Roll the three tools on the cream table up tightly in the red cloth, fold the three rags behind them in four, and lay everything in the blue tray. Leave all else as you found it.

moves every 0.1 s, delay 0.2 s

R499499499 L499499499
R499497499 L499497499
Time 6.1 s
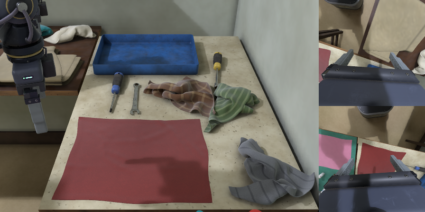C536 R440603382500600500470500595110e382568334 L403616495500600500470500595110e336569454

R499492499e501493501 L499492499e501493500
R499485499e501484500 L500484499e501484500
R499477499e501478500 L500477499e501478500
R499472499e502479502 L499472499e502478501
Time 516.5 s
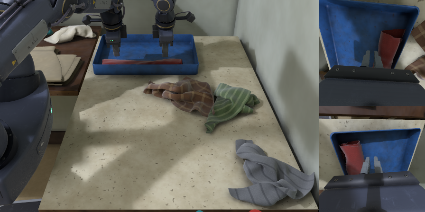C536 R461639525500595532496468595012e439557434 L506639523500597524506524403012e440538512

R505480473497500500500 L507477477498496499500
R505481470497500500500 L509478474498495499500
R506482468497500500500 L509479472497495499500
R506483467497500500500 L509480472497495499500
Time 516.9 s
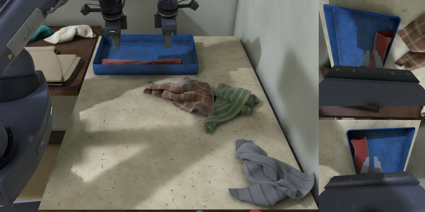C536 R463629516500596529496471596012e440546427 L509628516500598522510522403012e439535508

R506485468497500500500 L509481474498495499500
R507486469497500500500 L509484474498495499500
R508490469496500500500 L509487475497496499500
R510493468496500500500 L509491476497495499500
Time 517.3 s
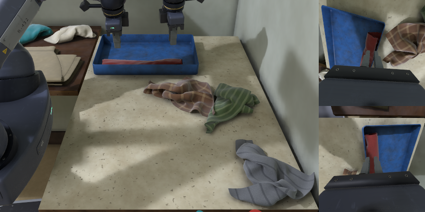C536 R466623503500597526496474597012e442536418 L513621505500598519518518403012e441533504

R511497468496500500500 L510493477497495499500
R512498468497500500500 L510495477498495500500
R511499469497500500500 L510496478498495499500
R510499470496500500500 L509497478497495499500
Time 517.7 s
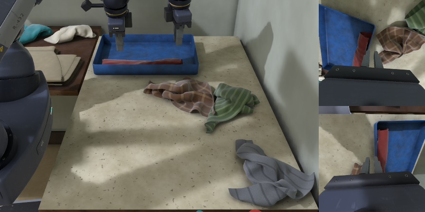C536 R470621490500598521496479598012e444531410 L517617495500599514525514404012e445534501

R510499472496500500500 L508496480497495499500
R509499475497500500500e508496486 L508497482498496499500
R506499482498500500500 L505497487499497499500
R503499489 L503498491
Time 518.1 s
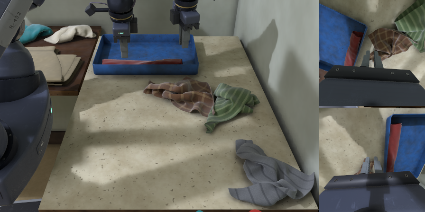C536 R475621479500599516496484599012e446528404 L521616487500599511532510406012e448535497

R501499494 L501498496499499500500
R500500497
hold
hold
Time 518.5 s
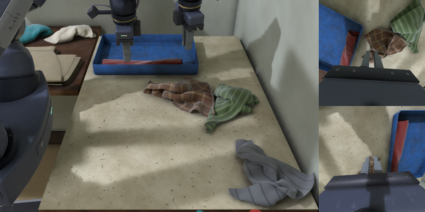C536 R476621475500599515496485599012e446527402 L523616484500600510534509406012e449536497

R499499500500500500515 L499499500500499500515
L499500500500496499500
R500500500 L500501501501491499500
R501502501 L500501502501488499500
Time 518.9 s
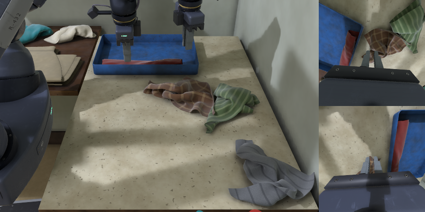C536 R476621475500599515496485599012e446527403 L523616485500600509536509407012e449536497

R502502501501500500500 L501501503500485499500
R501502502 L501502504500482498500
R501502502 L501502504500481498500
R501503502501500499500 L501502503500481498500
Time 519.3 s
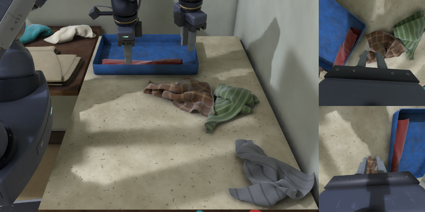C536 R477622476500599515496485599027e447528403 L523617486500600510555508417027e449536496

R502502502 L501502504500481498500
R501502502502500500500 L501503503501481498500
R501502502 L501502503501481498500
R502503502 L501502503500482498500
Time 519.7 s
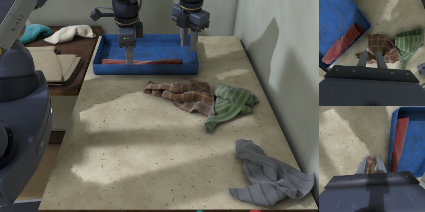C536 R478623477500599517496483598027e448529404 L524618488500600510575507435027e450536495

R502502502 L501502504500481498500
R502502502501500500500 L501503504500481498500
R501502502 L501502503500481498500
R501503502501500500500 L501502503500481498500
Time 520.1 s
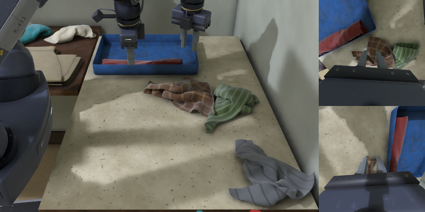C536 R479624478500598518496482598027e449530405 L525620490500600510590504457027e451537494

R501502502501500499500 L501502504501482498500
R502502502 L500503503501482498500
R502502502501500500500 L500504502500482498500
R503503502 L499505501500482498500
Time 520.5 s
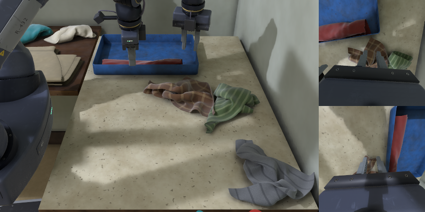C536 R480626480501598519496481598027e449531406 L526621492500599510598502483027e452537493

R503502503501500500500 L499505501500482498500
R503502503 L499505500500482498500e502503501
R503502503 L499505501500482498500
R503503503 L499506501500482498500
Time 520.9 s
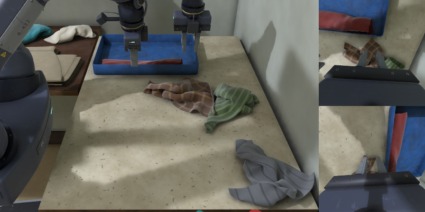C536 R481627481500598520496480598027e451533407 L526623492500599510600499508027e452537493

R503502503501500500500 L499506500500482498500
R503502502 L499506500500482498500
R503502503 L499506500501482498500
R503502503 L498506501501482498500
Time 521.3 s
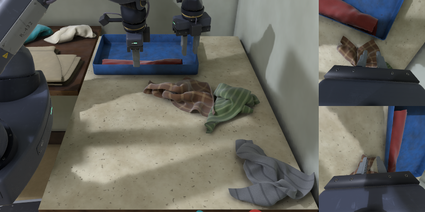C536 R483628483500598520496480598027e452535408 L526626493500600510594497534027e453538492

R503502503 L499505501500483498500
R503502502 L499505501500482498500
R503502503501500500500 L499506500500482498500
R503502502 L498506500500482498500
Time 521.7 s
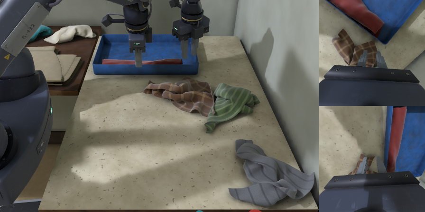C536 R484629484500598520496480598027e452537409 L525629494500599510582494557027e454538491

R502502502 L498505500500484498500
R502501502 L499504500500487499500
R501501501 L499503500500490499500
R501501500 L499502500500493499500
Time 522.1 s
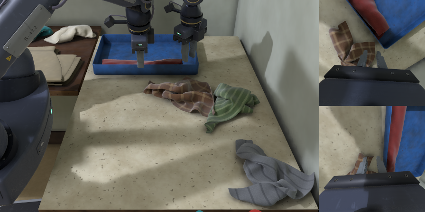C536 R486631486500598521496479598027e453539410 L525632494500599510567492574027e454539490

R500500500
hold
hold
hold
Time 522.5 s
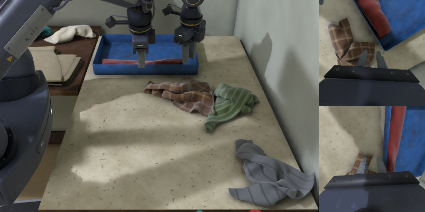C536 R486631486500598521496479598027e454539411 L525632494500599510562492578027e454539490

R499500499500501500503 L500498499500502500503
R500500499500502500500 L501498499500504500500
R501501498499503500500 L503498499500509501500
R503502498499505500495 L505498499499513501497
R503504499498507501500 L506498499499516501500
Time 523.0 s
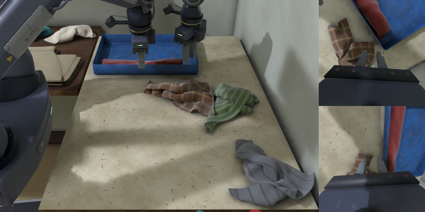C536 R487631486500598521498479598030e453540411 L526632494500600510567492574030e455539490

R503504499498508501500 L506497499499518501500
R503504499497508501505 L507497498499519502500
R504504499497508501500 L507496499499519502500
R504505499497508501500 L507497498499520501500
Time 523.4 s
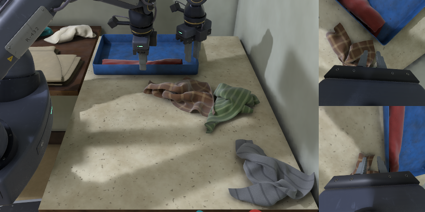C536 R488633486501598517509483598025e453542414 L529631494500600508583495555025e456542491

R504504499498508501500 L507497498499520501500
R503504498498508501500 L507497498499519501500
R504504498498508501500 L508497499499519501500
R503504499498507501500 L507497499499519501500
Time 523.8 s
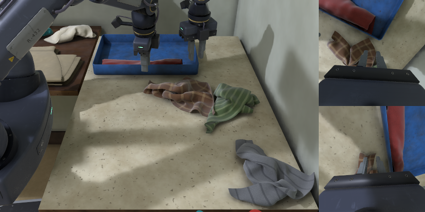C536 R490635486501599514520487597025e453544416 L532630494500600506595498530025e458545493

R503504499497507501500 L506497499499519501500
R503504499497507501500 L505498498499518501500
R503505499498506500500 L505498499499517501500
R503506499498505500500 L504499499499517501500
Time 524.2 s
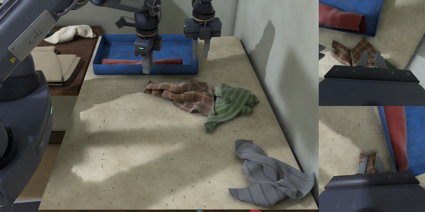C536 R492637486500600509531491595025e453548419 L535630494500600505600500504025e460548493

R503505499498504500500 L503499499499517500500
R503505499498504500500 L503499499499517500500
R503505499498504500500 L503499499499517500500
R504505499498505500500 L503499499499517500500
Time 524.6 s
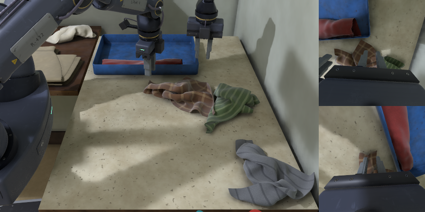C536 R493640486501600507537494593025e453551421 L537630494500600503598500479025e461551494

R503506498498505500500 L503499499499517500500
R503505499498504500500 L503499498499517500500
R503505499498504500500 L503499499499516500500
R503506499498504500500 L502499499499515500500
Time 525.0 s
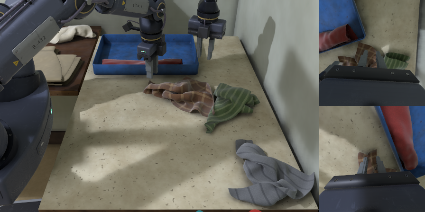C536 R495643486501600503543497590025e453555423 L539630494500600501590500456025e462553494

R502508499498504500500 L502499499499513500500
R501511499 L501499499500509500500
R501513499499501500500 L500499499500506500500
R500514498
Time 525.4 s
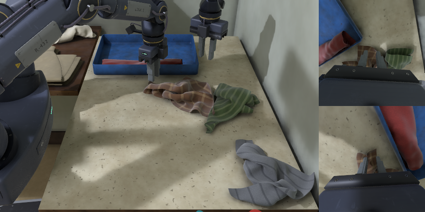C536 R496646486500600501547499588025e454559425 L540630494500600500580500440025e463555495

R499513499
R499509499
R500506499
R500502499
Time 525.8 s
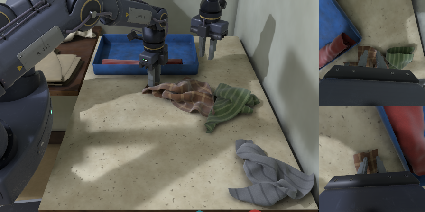C536 R496652486500600500547500588025e454563426 L540630494500600500579500438025e463555495

hold
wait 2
R499501499
R499502499
R499503499
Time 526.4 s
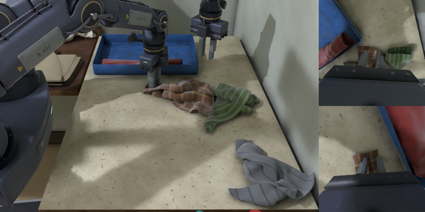C536 R497652486500600500547500588025e454563426 L540630494500600500579500438025e463555495

R499503499
R499504498
R499505498
R499504498
L500499499
hold
